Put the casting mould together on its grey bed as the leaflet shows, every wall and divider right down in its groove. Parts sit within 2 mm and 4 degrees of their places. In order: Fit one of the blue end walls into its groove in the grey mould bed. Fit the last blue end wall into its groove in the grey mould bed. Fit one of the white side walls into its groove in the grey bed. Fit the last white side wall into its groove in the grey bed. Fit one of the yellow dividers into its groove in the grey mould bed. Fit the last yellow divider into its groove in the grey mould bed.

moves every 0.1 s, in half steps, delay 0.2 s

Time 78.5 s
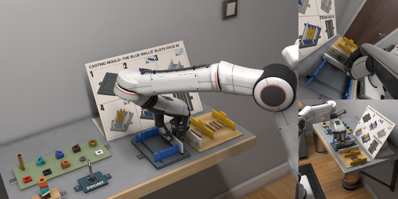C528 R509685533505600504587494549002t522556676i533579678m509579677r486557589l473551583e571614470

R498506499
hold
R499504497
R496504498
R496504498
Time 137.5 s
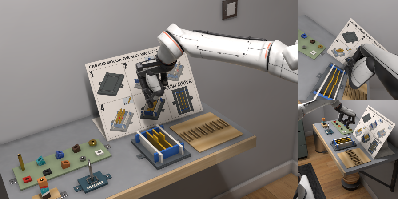C528 R494656542499600501451499587000t530562614i525566676m508562606r486557594l468555585e599607460

hold
hold
Rt500500503i499505502m500500501
Rt499499521i498525506m500501516r500499507l500499501
Rt496477552i500551506m498516545r499503536l501496520
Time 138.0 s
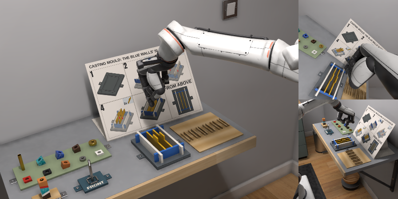C528 R494655541500600500451500587000t530563614i525568676m508562606r486557594l468555585e599607460

Rt492438559i502563501m497557566r497531568l498514555
Rt493429539i505554495m498575554r496579569l493561566
Rt496447511i506533494m499562525r498581541l490588541
Rt499475497m500531503r500554510l493575506
Rm500517499r500522498l500531493
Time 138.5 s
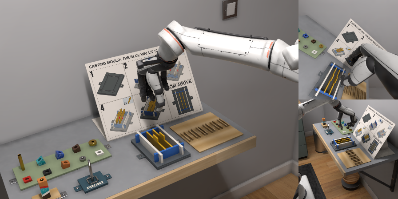C528 R494655541500600500451500587111t522499679i526640679m506624678r482607672l464589652e599607460

Rr500513498l501512494
Rl500506497
Rl500504498
Rl500502499
hold
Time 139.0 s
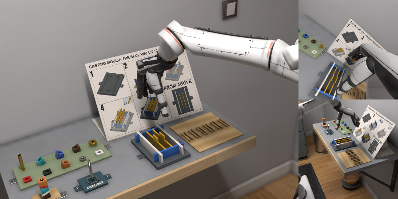C528 R494655541500600500451500587136t522485675i530647677m506649678r482649672l460646646e599607460

hold
hold
hold
hold
hold
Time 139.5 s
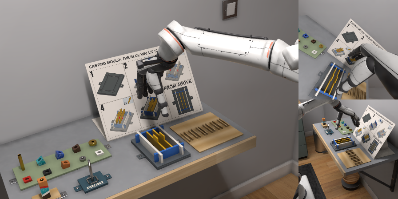C528 R494655541500600500451500587136t522485675i530647677m506649678r482650672l460647646e599607460

hold
hold
hold
hold
hold
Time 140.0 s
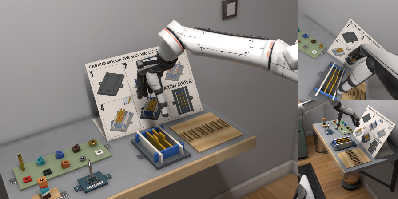C528 R494655541500600500451500587136t522485675i530647677m506649678r482650672l460647646e599607460

done
